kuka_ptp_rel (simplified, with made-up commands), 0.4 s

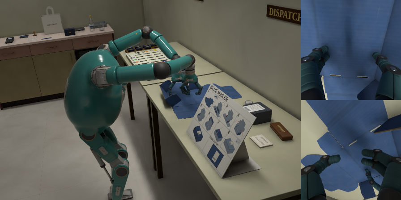R joints 106 51 -83 81 98 -78 -94, 574 -125 76, 6 7 -100, -84 55 -1, 46, tips 0 -32 129, 12 31 130, -12 31 131. L joints 127 35 -124 84 129 -47 52, 526 37 19, 1 -11 -99, -100 1 -1, 110, tips 0 64 146, 12 -63 147, -12 -62 147. Torso joints 445. Base. Camera 137 -1888 879, 9 91 -41, 99 -13 -9

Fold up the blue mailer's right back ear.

R: PTP_REL {A1 0.07, A2 -2.20, A3 -1.87, A4 -10.38, A5 1.21, A6 -0.58, A7 20.00}
R: GRIP(45.8)
L: PTP_REL {A1 -0.11, A2 -0.04, A3 -0.01, A4 -0.04, A5 0.00, A6 0.03, A7 -0.03}
L: GRIP(111.5)
L: SET_middle({middle_x 0.0, middle_y -1.1, middle_z -1.0})
